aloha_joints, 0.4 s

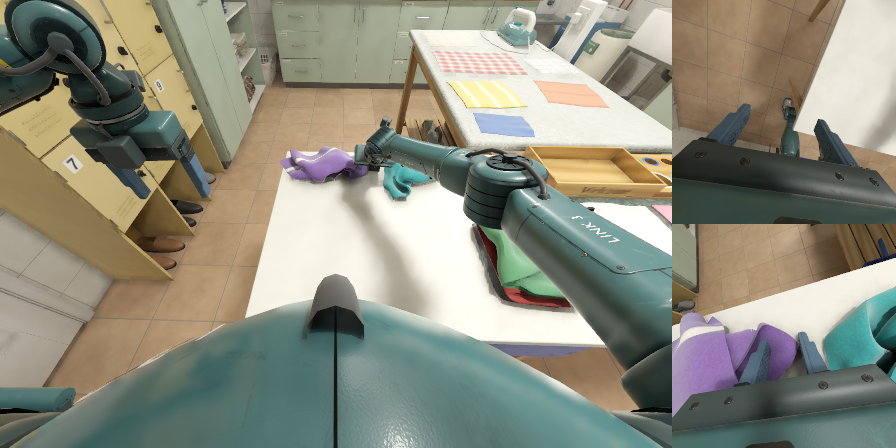R joints 74 3 -99 30 -116 38 -132, 738 -105 838, 63 2 -78, -4 -100 -7, 40. L joints 86 61 -71 116 -85 105 -123, 399 267 1052, 0 0 -100, 3 -100 0, 90. Torso joints 411. Base. Head 0 52. Camera 104 0 1332, 62 0 -78, 0 -100 0
[1.507, 1.072, -1.242, 2.022, -1.479, 1.826, -2.152, 0.81, 1.288, 0.055, -1.725, 0.524, -2.030, 0.665, -2.304, 0.36, 0.411, 0.000, 0.000, 0.000, -0.001, 0.901]

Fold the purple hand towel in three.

[1.507, 1.071, -1.242, 2.021, -1.479, 1.826, -2.152, 0.81, 1.285, 0.049, -1.719, 0.518, -2.021, 0.659, -2.317, 0.27, 0.411, 0.000, 0.000, 0.000, -0.001, 0.901]
